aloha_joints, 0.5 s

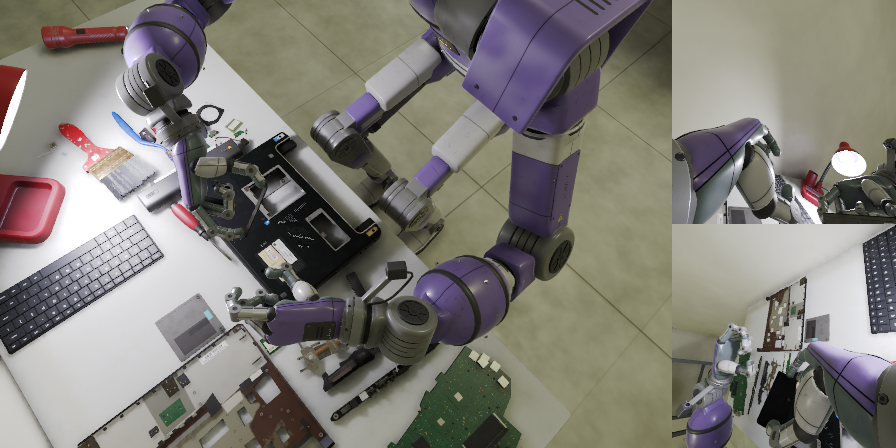R joints 82 38 -45 110 91 -62 73, 490 29 163, -52 83 -21, 73 30 -61, 44, tips 15 8 119, 15 89 119, 7 44 64, -10 42 58. L joints 44 28 1 111 101 -42 -3, 561 121 173, 14 -95 -27, -92 -2 -40, 28, tips 16 -17 107, 16 -76 107, 7 -43 74, -10 -40 66. Torso joints 101. Base. Camera 655 340 788, -35 -30 -89, -76 65 8
[0.761, 0.488, 0.021, 1.940, 1.759, -0.730, -0.061, 0.29, 0.016, -0.017, 0.107, 0.016, -0.076, 0.107, 0.007, -0.043, 0.074, -0.010, -0.040, 0.066, 1.424, 0.669, -0.778, 1.926, 1.580, -1.074, 1.267, 0.46, 0.015, 0.008, 0.119, 0.015, 0.089, 0.119, 0.007, 0.044, 0.064, -0.010, 0.042, 0.058, 0.101, 0.000, 0.000, 0.000]

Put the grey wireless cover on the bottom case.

[0.724, 0.568, 0.016, 2.030, 1.547, -0.645, 0.015, 0.29, 0.015, -0.016, 0.107, 0.016, -0.076, 0.107, 0.007, -0.043, 0.074, -0.010, -0.041, 0.065, 1.459, 0.615, -0.821, 1.894, 1.584, -1.143, 0.901, 0.30, 0.015, 0.013, 0.117, 0.016, 0.079, 0.118, 0.007, 0.044, 0.064, -0.010, 0.042, 0.057, 0.101, 0.000, 0.000, 0.000]
